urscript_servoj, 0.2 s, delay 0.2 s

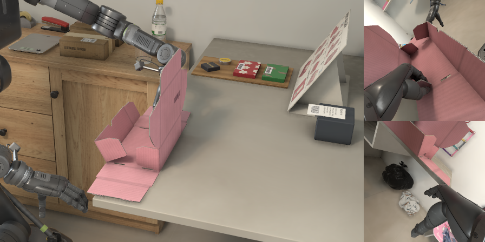R joints -12 42 -18 107 27 -28 8, 378 -252 766, 25 10 -96, 90 35 27, 96, tips 15 -12 123, 21 101 126, 4 106 125, -13 107 122, -28 104 102. L joints 57 28 -64 65 92 -61 -66, 536 116 857, 9 0 -100, -7 100 -1, 0, tips 15 -40 124, 21 -53 124, 4 -52 125, -13 -52 121, -25 -51 109. Torso joints 362. Base. Camera 997 -1363 1680, -23 86 -46, 96 28 4
servoj([-0.2175, 0.7315, -0.3200, 1.8713, 0.4773, -0.4833, 0.1453]) # right
rq_move(0) # right
set_thumb([0.015, -0.012, 0.123]) # right
set_index([0.021, 0.101, 0.126]) # right
set_middle([0.004, 0.106, 0.125]) # right
set_ring([-0.013, 0.107, 0.122]) # right
set_little([-0.028, 0.104, 0.102]) # right
servoj([0.9907, 0.4942, -1.1169, 1.1280, 1.6018, -1.0708, -1.1543]) # left
rq_move(255) # left
set_thumb([0.015, -0.040, 0.124]) # left
set_index([0.021, -0.053, 0.124]) # left
set_middle([0.004, -0.052, 0.125]) # left
set_ring([-0.013, -0.052, 0.121]) # left
set_little([-0.025, -0.051, 0.109]) # left
set_torso([0.362])
set_base([0.000, 0.000, 0.0000])

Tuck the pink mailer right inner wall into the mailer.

servoj([-0.0991, 0.8309, -0.3738, 1.8764, 0.6949, -0.4590, 0.1495]) # right
set_index([0.021, 0.105, 0.124]) # right
set_middle([0.004, 0.107, 0.125]) # right
set_little([-0.028, 0.104, 0.103]) # right
servoj([0.9739, 0.4716, -1.1207, 1.0679, 1.6102, -1.0688, -1.1868]) # left
set_thumb([0.017, -0.057, 0.118]) # left
set_index([0.020, -0.046, 0.122]) # left
set_middle([0.005, -0.046, 0.123]) # left
set_ring([-0.013, -0.051, 0.120]) # left
set_little([-0.028, -0.050, 0.109]) # left
